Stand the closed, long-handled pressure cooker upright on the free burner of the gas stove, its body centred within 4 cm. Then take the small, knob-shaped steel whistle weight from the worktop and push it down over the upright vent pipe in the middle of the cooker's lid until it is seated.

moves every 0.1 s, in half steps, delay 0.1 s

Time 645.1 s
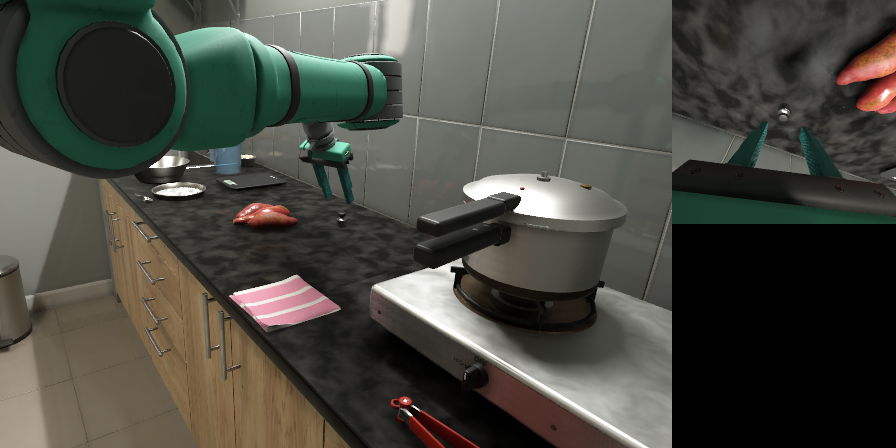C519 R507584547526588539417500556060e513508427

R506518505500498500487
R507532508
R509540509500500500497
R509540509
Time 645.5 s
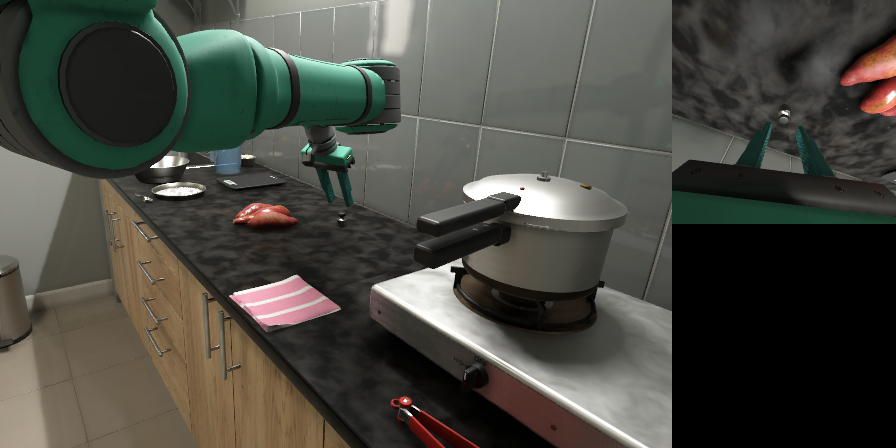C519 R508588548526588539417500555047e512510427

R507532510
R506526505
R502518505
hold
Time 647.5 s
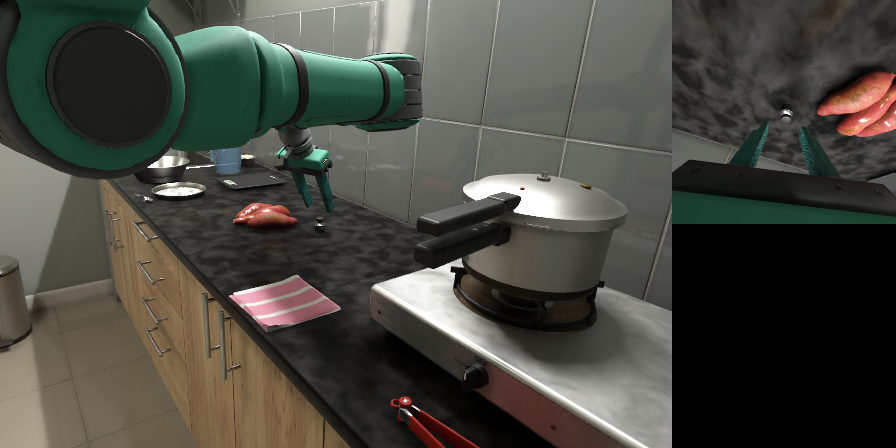C519 R493586535527588539417500556058e519508422

hold
hold
hold
hold
R503506503500500500495
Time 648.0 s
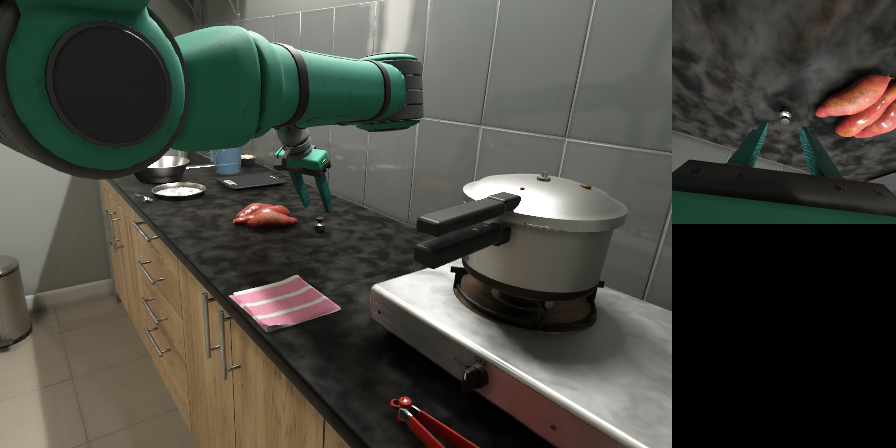C519 R493586534526588539417500556061e520508422

R504512506500500500485
R505524509
R508532512
R508532512
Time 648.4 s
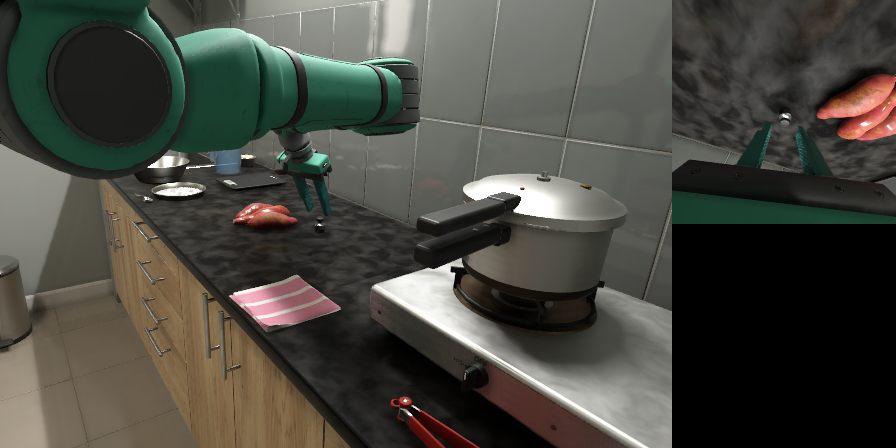C519 R494590536526588539417500556046e518509423

R507524510
R504520506
R503516503
R499508502
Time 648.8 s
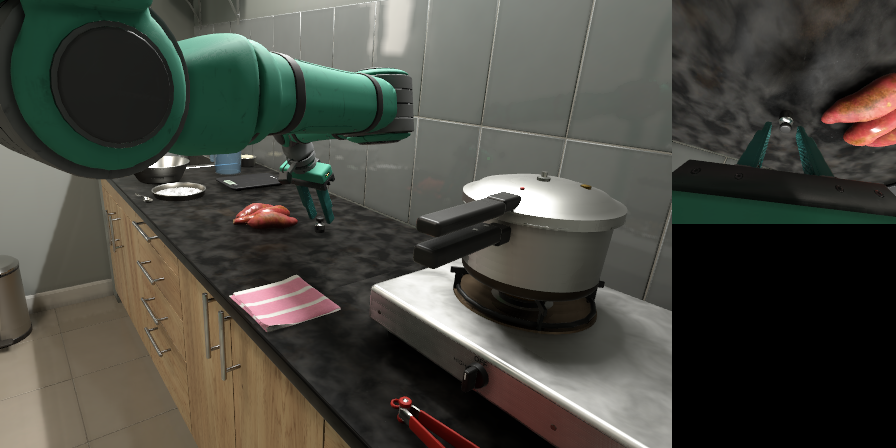C519 R495596537526588539417500556046e517513424

hold
hold
R498498499500500500460
R497498501500500500460
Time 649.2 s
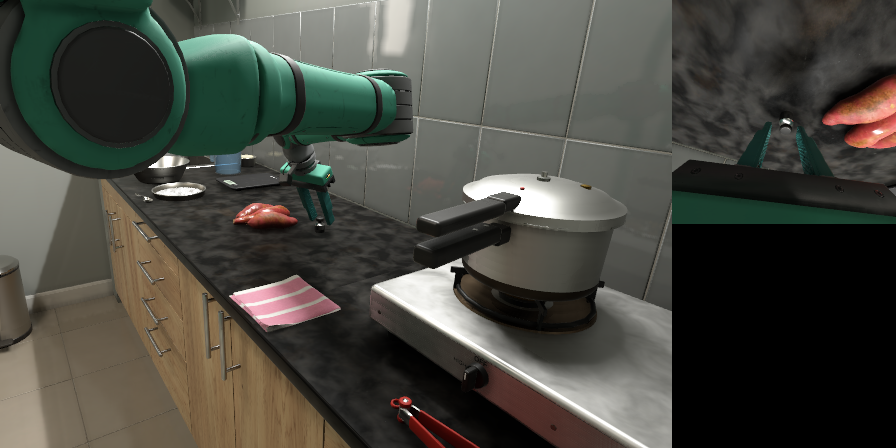C519 R496596538526588539417500556040e516513424

R496500500500500500475
R503500499
R505498498
R504492500
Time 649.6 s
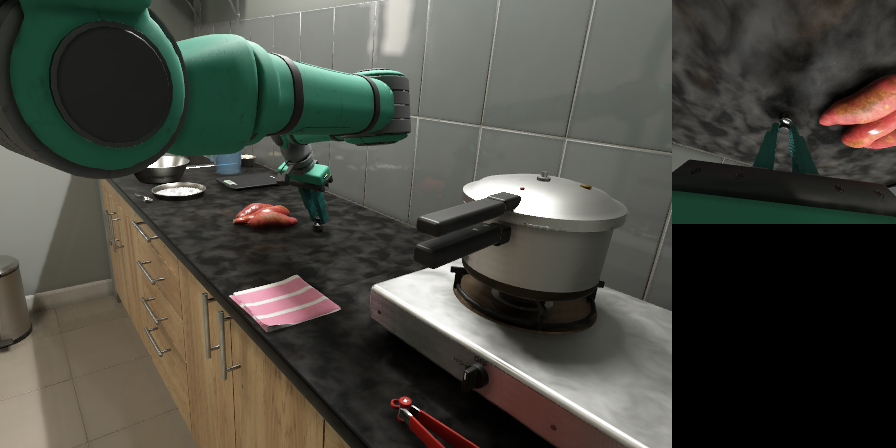C519 R494596538526588539417500556020e516513424

R504480500
R503460497
R503446495
R501438494
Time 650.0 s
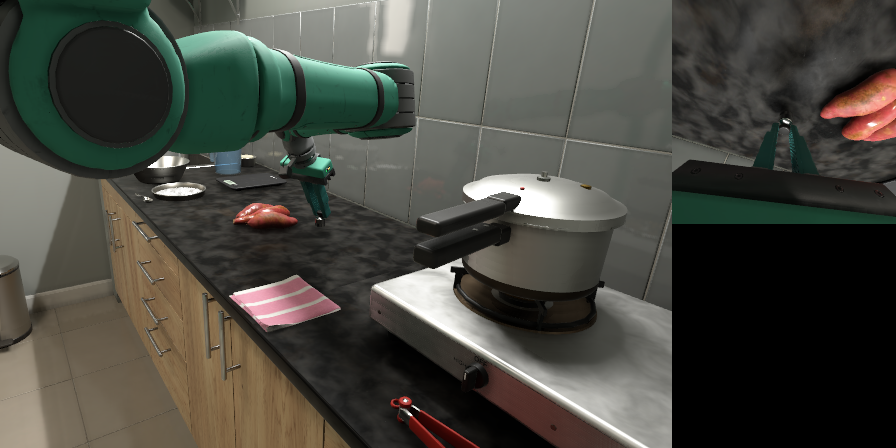C519 R495590537526588539417500556020e517511423

R502442492
R504456491
R505474494
R501486498
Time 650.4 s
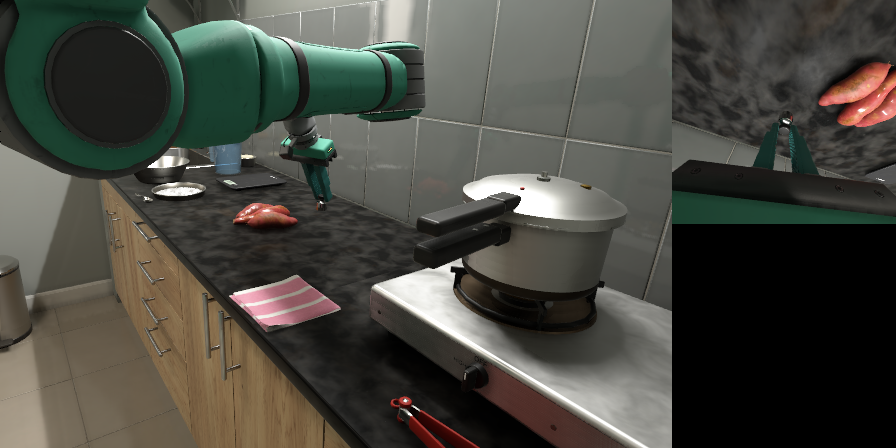C519 R496580536526588539417500556020e520504422

R500494500
hold
hold
R506494492
R511484481
